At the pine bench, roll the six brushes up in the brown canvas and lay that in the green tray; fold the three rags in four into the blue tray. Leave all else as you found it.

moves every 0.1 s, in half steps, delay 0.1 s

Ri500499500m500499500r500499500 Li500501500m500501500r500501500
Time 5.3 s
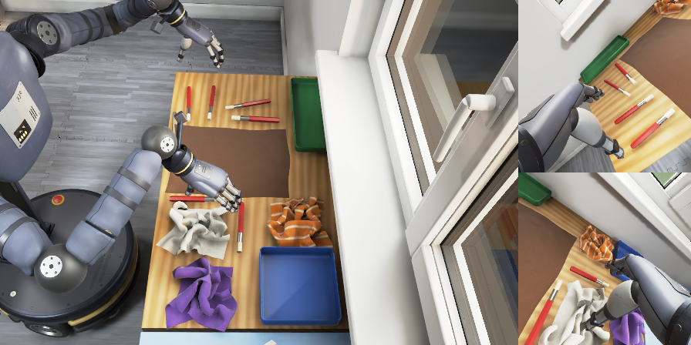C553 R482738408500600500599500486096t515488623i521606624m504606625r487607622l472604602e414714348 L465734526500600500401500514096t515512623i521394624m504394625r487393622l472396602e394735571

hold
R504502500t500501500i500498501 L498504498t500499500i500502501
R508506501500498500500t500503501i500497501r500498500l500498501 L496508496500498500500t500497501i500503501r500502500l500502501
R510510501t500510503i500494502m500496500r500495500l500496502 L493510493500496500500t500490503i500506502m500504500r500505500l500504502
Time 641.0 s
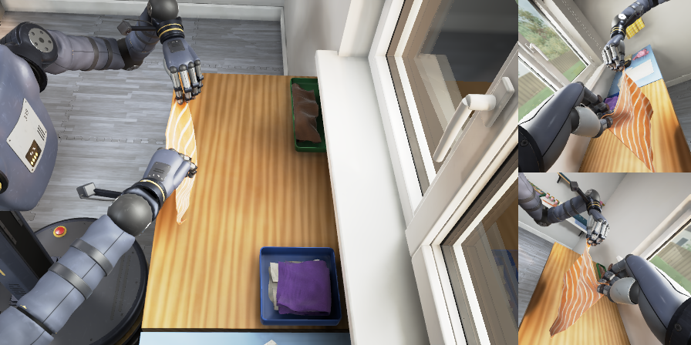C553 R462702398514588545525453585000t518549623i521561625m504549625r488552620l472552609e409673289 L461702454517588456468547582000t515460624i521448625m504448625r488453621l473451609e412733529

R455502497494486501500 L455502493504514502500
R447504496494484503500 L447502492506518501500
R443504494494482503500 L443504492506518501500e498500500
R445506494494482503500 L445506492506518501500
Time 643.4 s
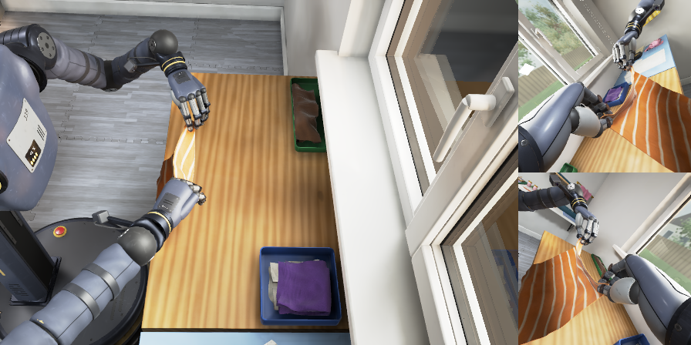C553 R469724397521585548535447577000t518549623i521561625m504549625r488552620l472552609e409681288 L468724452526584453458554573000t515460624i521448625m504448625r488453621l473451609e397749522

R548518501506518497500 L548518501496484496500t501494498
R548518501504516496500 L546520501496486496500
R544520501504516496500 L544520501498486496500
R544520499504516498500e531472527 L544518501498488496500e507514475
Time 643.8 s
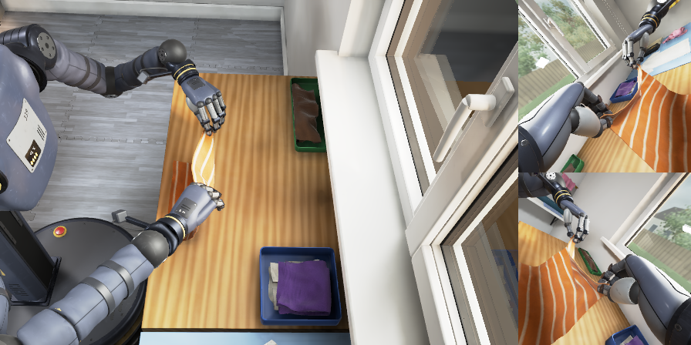C553 R480728397529583548543443570000t518549623i521561625m504549625r488552620l472552609e415676292 L479728452534582454451557566000t515460624i521448625m504448624r488453621l473451609e397752518

R540518498502514498500 L540518502498490498500
R530516499502510498500 L528512499498492498500
R518508500502506498500 L516508500498494498500
R506502501 L508504501
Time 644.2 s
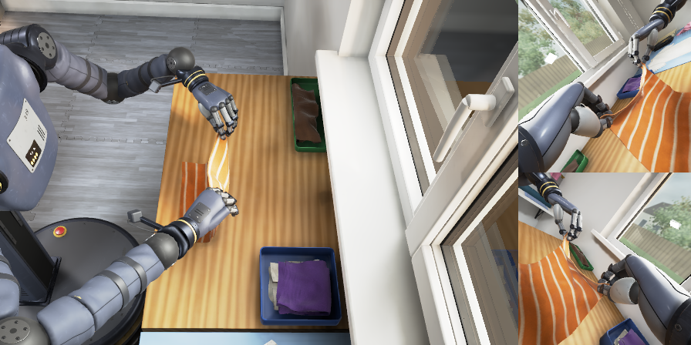C553 R488731397535581547548441565000t518549623i521561625m504549625r488552620l472552609e421672297 L487731452538581455447559561000t515460624i521448625m504448624r488453621l473451609e399754513

L502500500
R500500500
hold
hold
hold
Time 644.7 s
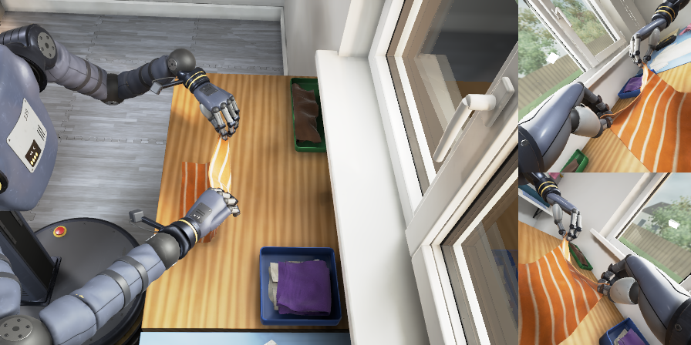C553 R488731397535581547549441565000t518549623i521561625m504549625r488552620l472552609e422672298 L487731452539581455447559561000t515460624i521448625m504448624r488453621l473451609e399754513

hold
R498498500
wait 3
R502504500 L502504500
R504512500500502500500 L504510502
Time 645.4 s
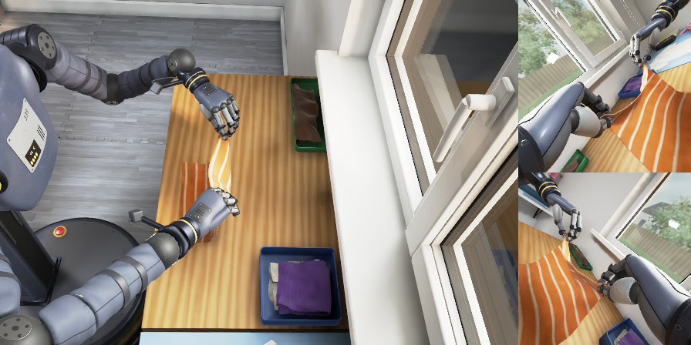C553 R488731397535581547548441565000t518549623i521561625m504549625r488552620l472552609e422672298 L487731452539581455447559561000t515460624i521448625m504448624r488453621l473451609e399754513

R508520499 L508520501500498500500
R512528501500504500500 L510528501
R510532501500504500500 L510534501500496500500
R506534499500504500500e511520505 L506536501
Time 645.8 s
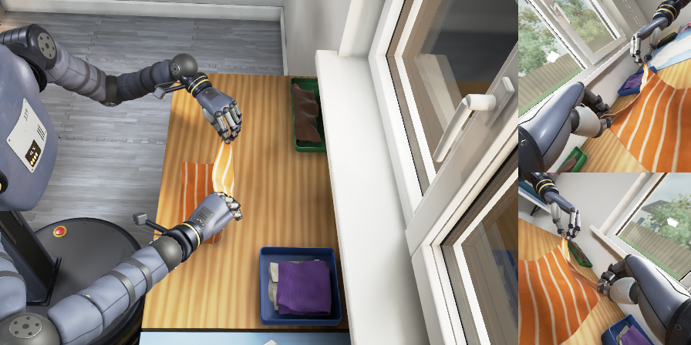C553 R490736397536581546550441564000t518549623i521561625m504549625r488552620l472552609e424674299 L489736453539581456446559560000t515460624i521448625m504448624r488453621l473451609e398755512

R496534498500504500500e506524501 L494532499502498500500
R484532500498504500500e500524496 L482530498502498500500
R470528499 L470528499500496500500
R464528500 L462528500
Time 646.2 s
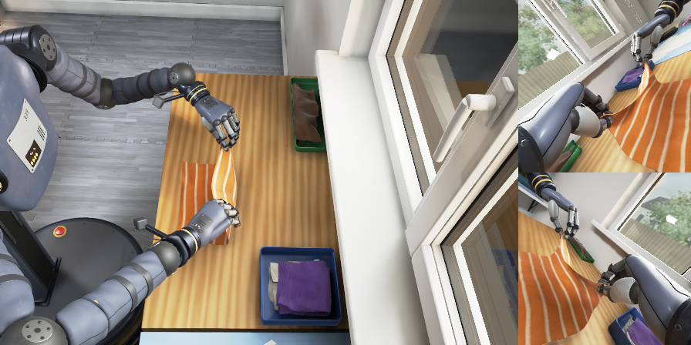C553 R488744397537581545552442563000t518549623i521561625m504549625r488552620l472552609e425679300 L487744453540581457445558559000t515460624i521448625m504448624r488453621l473451609e393758511

R460526500498502502500e493514493 L460528500502498502500
R460528500e491516489 L462528500
R462528500e493518493 L462526498
R462528500498502500500e493520493 L460528500502498502500
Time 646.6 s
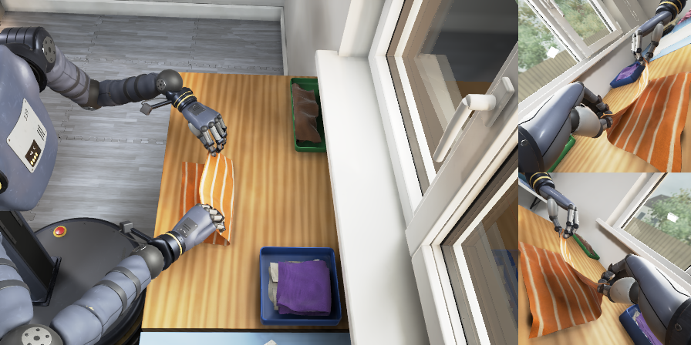C553 R479750397537582544553443563000t518549623i521561625m504549625r488552620l472552609e424682298 L479750453540582459443557559000t515460624i521448625m504448624r488453621l473451609e382760512

R462526500e489526489 L460528500
R462526500e491524491 L462526500
R464526500500500502500e493522493 L466526500
R468524502500502502500e489528491 L468524500500498502500e455500493
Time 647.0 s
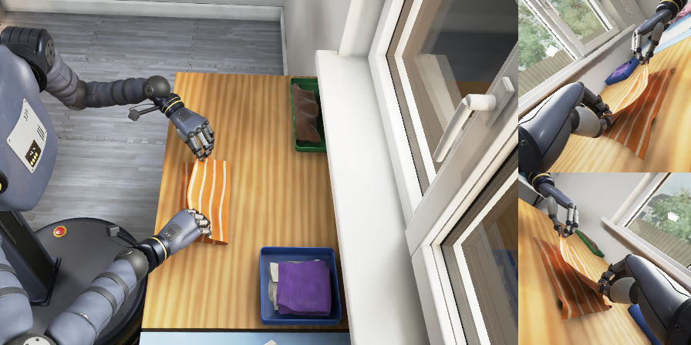C553 R471756397537583542554444563000t518549623i521561625m504549625r488552620l472552609e422687296 L470756453540582460442557559000t515460624i521448625m504448624r488453621l473451609e371761512

R470524501e487530491 L470522499e457498493
R470520501e487526491 L472520499e462494498
R474520501e485528492 L474520499e466498500
R480516500e487524493 L478516500
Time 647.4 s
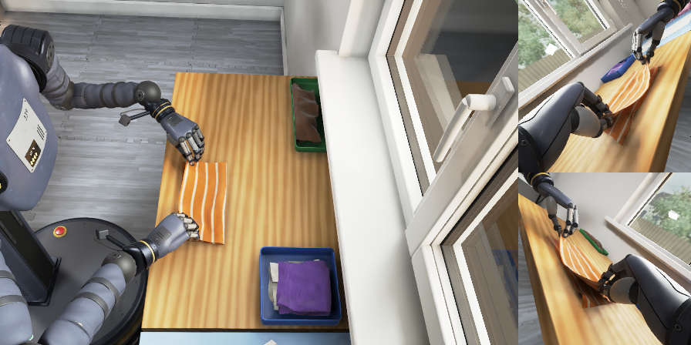C553 R464761397537583542555444562000t518549623i521561625m504549625r488552620l472552609e419693294 L463761453540583460441556558000t515460624i521448625m504448624r488453621l473451609e362761511

R484512500 L484512500
R490506501 L490508499
R494504501
L498502500
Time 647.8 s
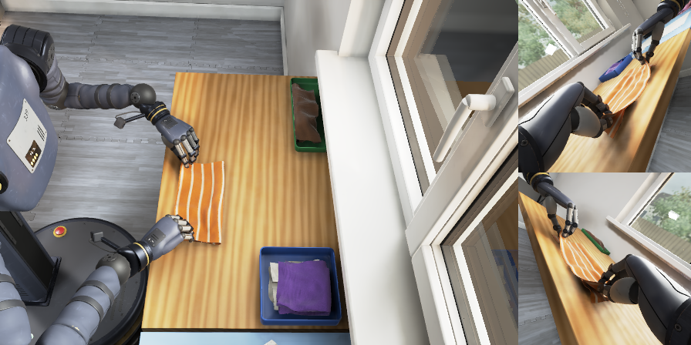C553 R462763397537583542555444562000t518549623i521561625m504549625r488552620l472552609e417696294 L460763452540583460441556559000t515460624i521448625m504448624r488453621l473451609e357760511

hold
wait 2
R502500502 L502500502
R504502502 L504502502
R506502503 L506502503
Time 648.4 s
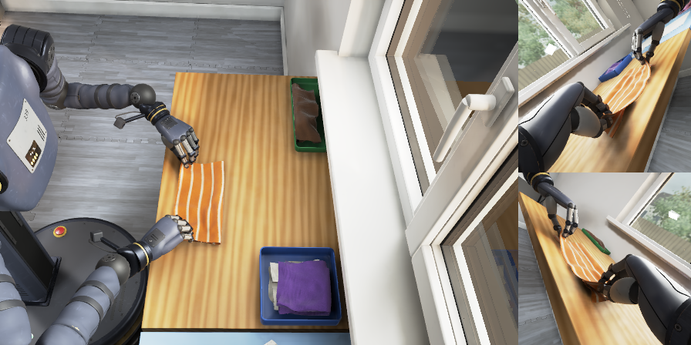C553 R461763397537583542555444562000t518549623i521561625m504549625r488552620l472552609e418697294 L460763453540583460441556559000t515460624i521448625m504448624r488453621l473451609e357760511

R506502503 L506502503
R506502503 L506502503
R506502503498500500500
L504500500
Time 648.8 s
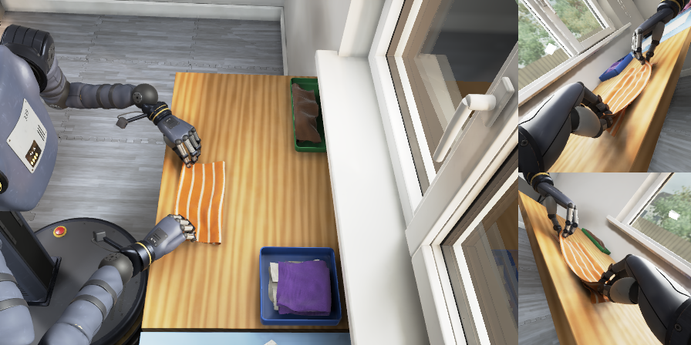C553 R463764398537583542555444562000t518549623i521561625m504549625r488552620l472552609e419697294 L462764453540583460441556558000t515460624i521448625m504448624r488453621l473451609e358760512

R502500502
L500500500
hold
hold
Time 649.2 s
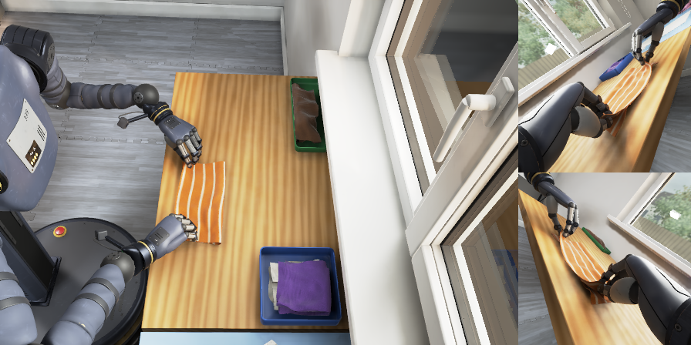C553 R464764398537583541555444563000t518549623i521561625m504549625r488552620l472552609e420697295 L462764453540583460441556559000t515460624i521448625m504448624r488453621l473451609e359760511

R500498500502498500500i499491497r500501500 L502498500502502500500m500501500
R502498502t499508497i499492498m500498499r500502501l500502501 L504498498t500497499i500502499m500499500r500497501l499497500
R504498504t498494500i499496499m500506500r500506501l500507501 L504498498t500502500i500497500m500495501r500492500l499493500
R502496504t497489501i500495500m500507500 L502498498t500504501i500494500m500494501r500490500l499490500
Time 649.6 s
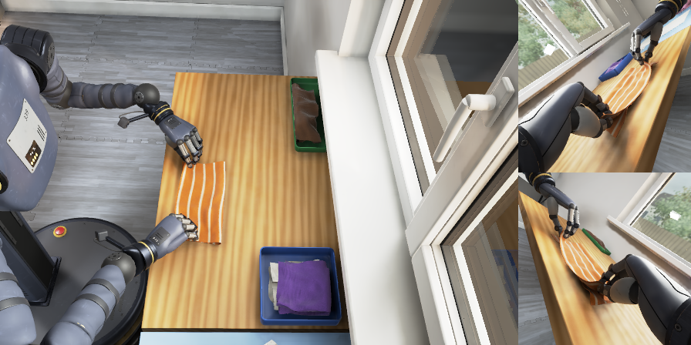C553 R464764398537583543554444563000t518549624i521561626m504549625r488553621l472553609e419697295 L463764453539583461442556560000t515460624i521447625m504447624r488452622l473449609e360760512

R502496504t497481501i500502500m500513500r500509501l500510500 L502496496t500509501i500490500m500491501r500487500l500489500
R502496504t498487500i500499500m500508500r500502500l501503499 L504496496t500505501i500494500m500496500r500493500l500494500
R504496504t499488500i500507500m500510500r500508500l501507499 L504496496t500508500i500493500m500493500r500491500l500493500
R502496504t500497500i500503500m500503501r500503500l500503500 L504496498t500503500i500498500m500497500r500496500
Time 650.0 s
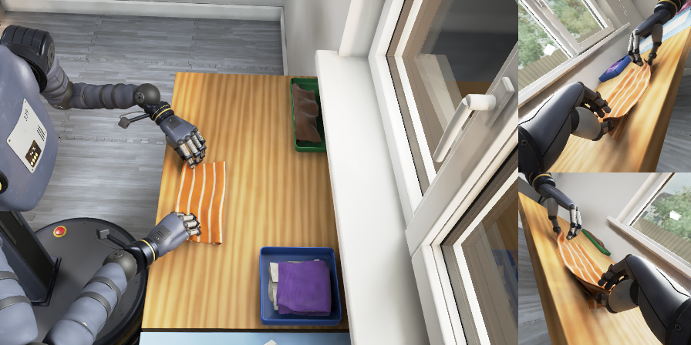C553 R465763399537583543554444563013t515532624i521560625m504561625r488560622l472562609e420696296 L463763452539583461442556560014t515467625i521439625m504439625r488439621l472438609e361761511

Rt500495500i500507500m500506500r500507500l500508500 L502496498t500506500i500494500m500494500r500493500l500492500
R500498500m500503500l500505500 L500498500t500503500i500497500m500497500r500497500l500496500
R496498496t500496500i500505500m500504500r500505500l500505500 L494498505t500505500i500496500m500496500r500496500l500495500
R491498491t500497500m500503500l500503500 L489498511i500497500m500497500
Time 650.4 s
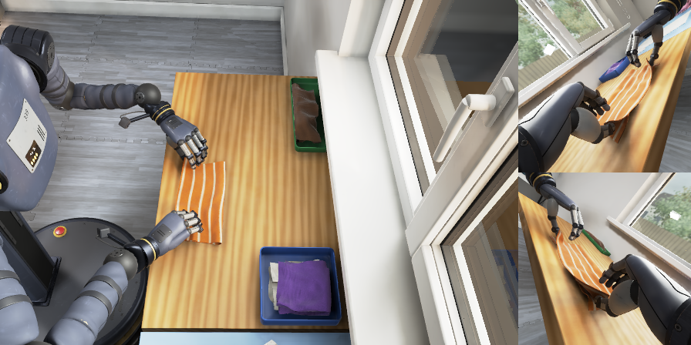C553 R465762399537583543554444563025t515527624i521567625m504567625r488567621l472569609e421696296 L463762452539583461442556559024t515473624i521433625m504434625r487433621l472431609e362761511

R488498485 L484500516r500498500l500497500
R486500483t500498500i500502500m500502500r500502500l500502500 L482500518t500502500i500498500m500498500r500498500l500498500
R486500483i500501500 L482498518
R486496485t500497500i500502500m500502500r500503500l500503500 L482496516t500503500i500498500m500497500r500497500l500498500
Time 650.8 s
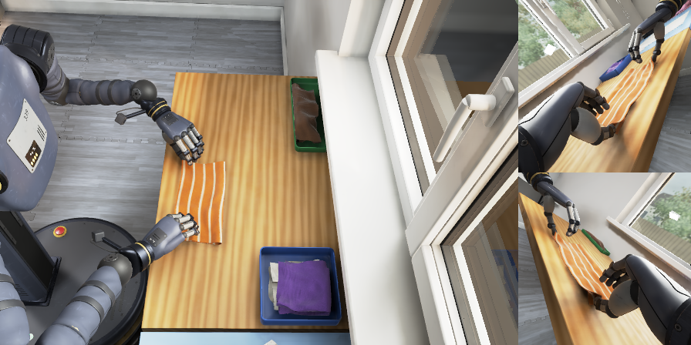C553 R462762396537583542554444563030t515524624i521570625m504570625r488570622l472572609e417696293 L460762456539583461442556559031t515476624i521430625m504431625r487430622l472428609e358759514

R489488487i500502500m500502500l500502500 L485492514i500498500r500498500l500498500
R493482491t501496500i500503500m500503500r500503500l500503500 L489486511t500504500i500497500m500497500r500497500l500497500
R497476494 L491480507
R500474496i500502500m500502500r500502500l500502500 L492478505i500497500m500498500r500498500l500497500
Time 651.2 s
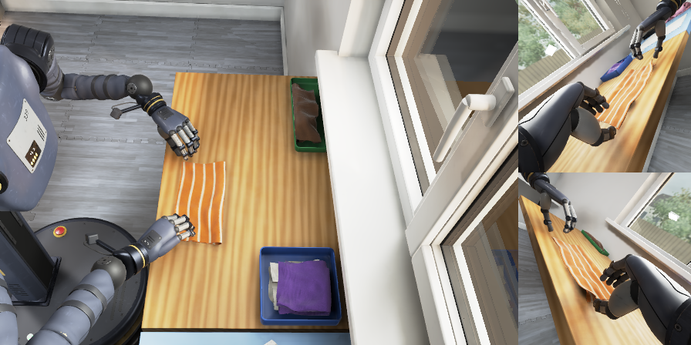C553 R460759394537583543554444563036t515521624i521573625m504573625r488573622l472575609e413694290 L457760458539583461442556559037t515479624i521428625m504427625r487427622l472425609e354756517

R500480498 L496482502
R500488500t500499500 L498488502i500499500l500499500
R500494500
hold
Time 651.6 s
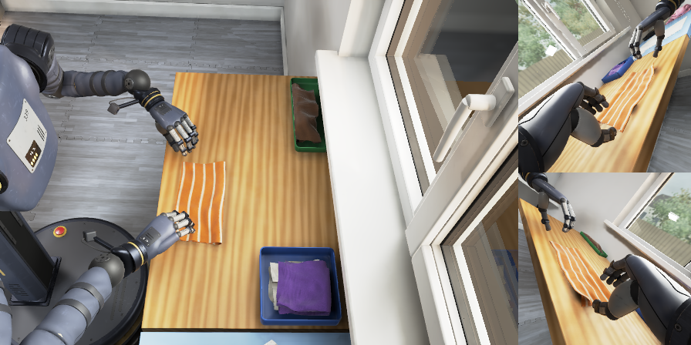C553 R460755394537583543554444563039t515520624i521574625m504574625r488575622l472576609e412692289 L456756459539583461442556560040t515480624i521425625m504426625r487425622l472423609e354756518

hold
hold
R502498502500498502500t500499500i500501500m500501500r500501500l500501500 L494500499498500498500
R504494504498496502500t500496500i500504500m500504500r500503500l500504500 L488500497t500501500i500499500m500499500r500499500l500499500
R507490505496494502500 L479500494495500494500e468498485
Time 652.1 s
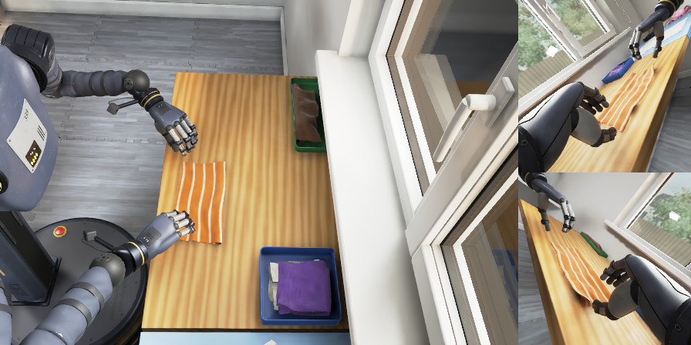C553 R460755394535583543554444563041t515519624i521574626m504574625r488575622l472577609e411691289 L455756459540583460442556559040t515480624i521425625m504426625r487425622l472423609e354755518

R507488509494490505500t500496500i500504500m500504500r500504500l500504500 L473500493493498493500t500502500m500498500r500498500
R507486513492488505500t500496500i500504500m500504500r500504500l500504500 L467502492491498493500r500499500
R510488515490486505500r500504500 L463504490489500491500i500499500r500499500l500499500
R512492521489486507500t500495500i500505500m500505500r500505500l501504500 L462506486489500491500
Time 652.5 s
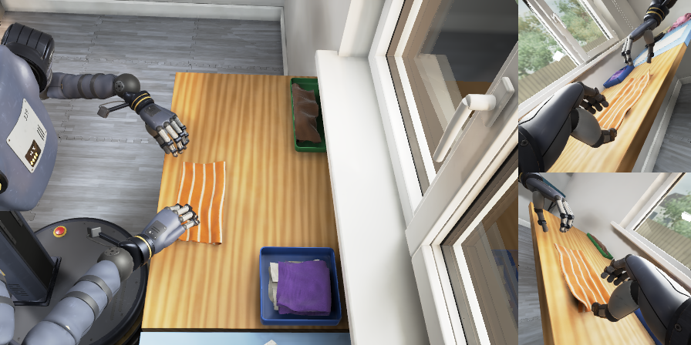C553 R462752396530586541551449570051t515514624i521580626m504580625r488580622l472582609e415686291 L449756457544578456445563555043t514482624i521425625m504424625r487424622l472422609e345754515

R513498525489484507500i500503500m500503500l500503500 L462510484491500491500t501501500i500499500r500499500l500499500
R513500529489482507500t500495500i500505500m500505500r500505500l500505500 L462514480493500493500
R513502531487484507500i500503500r500503500l500503500 L461518476493498493500i500499500m500499500r500499500l500499500
R513504531487484507500t500494500i500506500m500506500r500506500l501503500 L461520474493498493500t500501500
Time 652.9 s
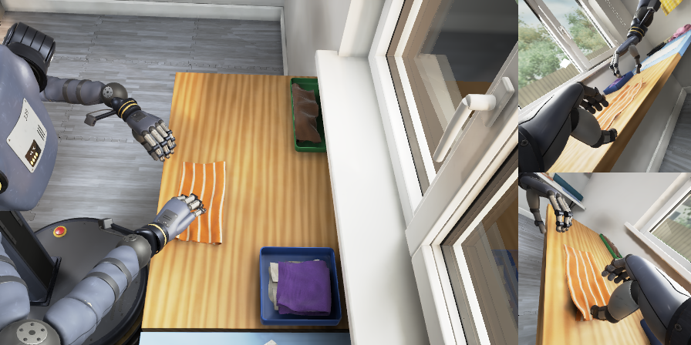C553 R464752401520591537544459580061t515509624i521585626m504585625r488585622l472588609e424678298 L441759453549572451449569551044t515483624i521424625m504424625r487423622l473421609e332751511

R513504531487482506500t500497500i500503500m500503500r500503500l500502499 L463522474493498493500
R513502531487482506500t500494500i500506500m500506500r500506500l500505498 L465522474493500495500
R511504531487482506500t500497500i500503500m500503500r500503500l500504499 L469520477493500495500
R512504533487482506500t500493500i500506500m500506500r500506500l500507497 L476518481
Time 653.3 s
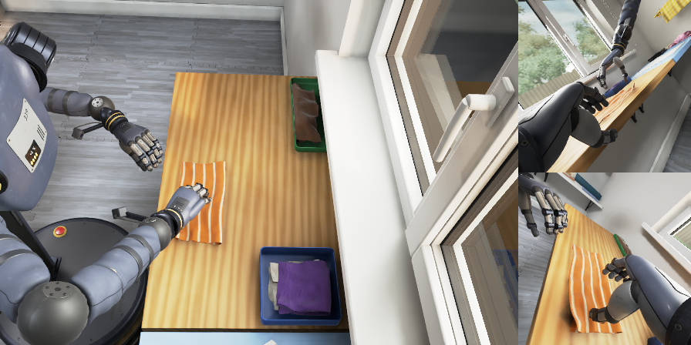C553 R467753408511595529534469589072t515504624i521591626m504590625r488591622l473590609e433669310 L433763447553567448452575546046t515483624i521423625m504423625r487423622l473421609e322748503

R512504533486484504500t500496500i500503500m500503500r500503500l499505498 L482514482498500498500
R513504531486484504500t500493500i500506500m500506500r500506500l499506497e528488551 L486512483498500498500
R513504531486482504500t500497500r500504500l500503499e522498540 L491512487
R511506529486484502500t500495500i500506500m501506500r500506500l500504498e522508538 L493508491
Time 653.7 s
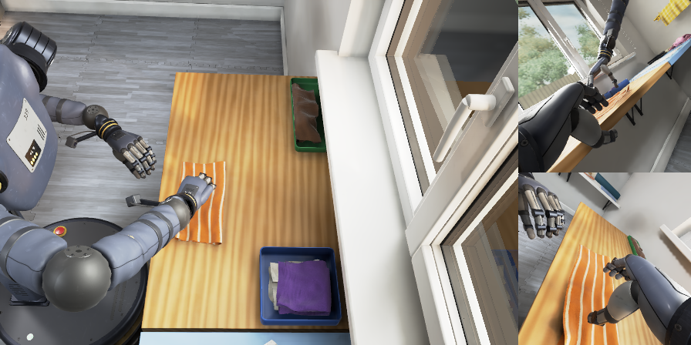C553 R469755415504598519522480595085t515497624i521597626m503596625r488597622l472597606e440665322 L429766443555564447453577544046t515483624i521423625m504423625r487423622l473421609e317746496

R509510529486484502500 L495504494
R509516527488484501500t500495500i500504500m500505500r500505500l500504498
R509518527488486501500i500502499m500504500e520524532
R507520525488486501500t500496499i500503499m500504500r500504500l499506497e518522532
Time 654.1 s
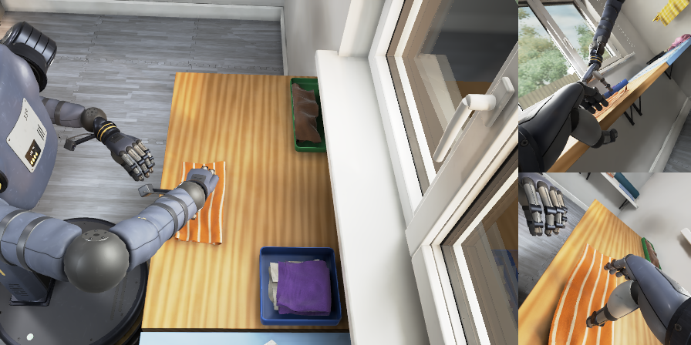C553 R471757421501600510510490599096t515491624i521602625m504602625r488603622l473600605e445667330 L428767442555564447453576545046t515483624i521423625m504423625r487423622l473421609e316746494

R506522521490488501500i500504499m500504500r500503500
R506522517494490501500l500502499 L500500500
R503520512496494500500r500501500
R500518504
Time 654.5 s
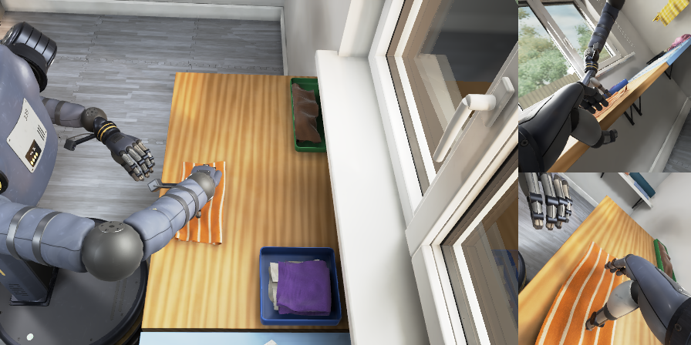C553 R473762425499600503502497600096t515489623i521605624m504606625r487606622l472604602e448672337 L428767442555565447453576545046t515483624i521423625m504423625r487423622l473421609e316746494

R498518502498498498500
R500514500
R500508500500500500500
hold
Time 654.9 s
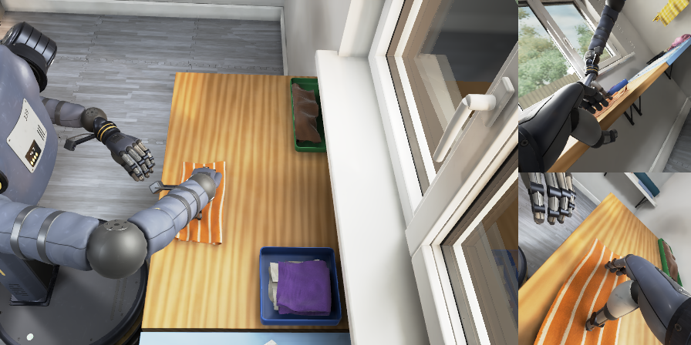C553 R473766425500600501501499600096t515488623i522606624m504607625r487607622l472604602e450675339 L428767442555565447453576545046t515483624i521423625m504423625r487423622l473421609e316746494

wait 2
R500500500
R500502500
R500504500
R500504500
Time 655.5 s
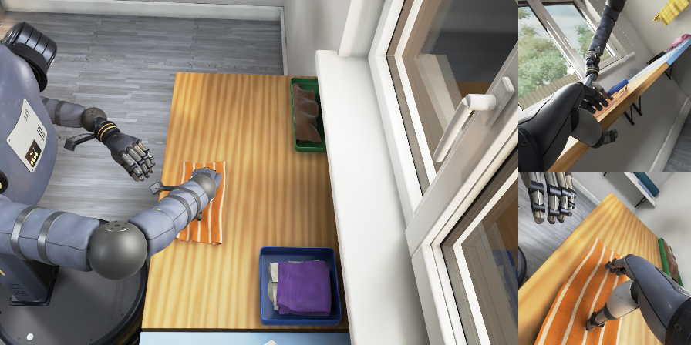C553 R473766425500600502501498600096t515488623i522606624m504607625r487607622l472604602e450675339 L428767442555565447453576545046t515483624i521423625m504423625r487423622l473421609e316746494

R500504500
hold
R500502500500502500500t501499500
hold
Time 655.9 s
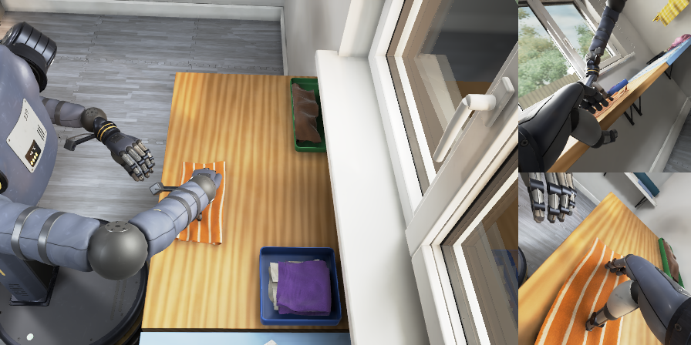C553 R473767425500600502501498600096t515488623i522606624m504607625r487607622l472604602e450676339 L428767442555565447453576545046t515483624i521423625m504423625r487423622l473421609e316746494

R500502498500506500500m500499500
R500502498500514500500
R498502498500520500500
R498502498500524500500
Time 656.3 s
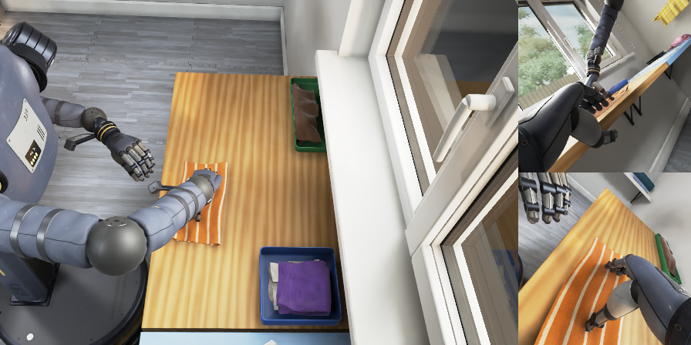C553 R473767425500600502509498600096t515487623i522606624m504607625r487607622l472604602e449673340 L428767442555565447453576545046t515483624i521423625m504423625r487423622l473421609e316746494

R498502496500526500500
R498502496500526500500
R498502496500526500500t501501501m499499500
R500502498500520500500
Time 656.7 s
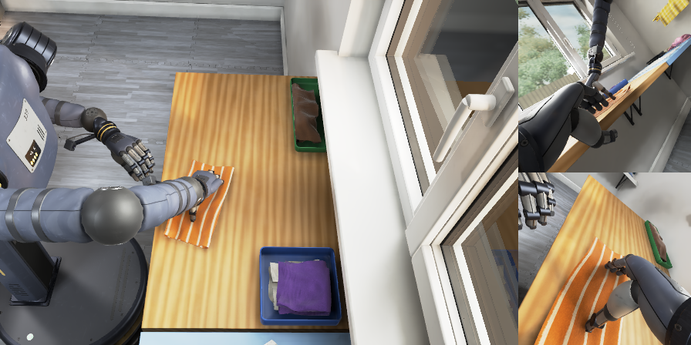C553 R472767424500600502528498596096t515487623i521606624m504607625r487607622l472604602e448662348 L428767442555565447453576545046t515483624i521423625m504423625r487423622l473421609e316746494

hold
Rt501502501
R500502498
Rt501502501
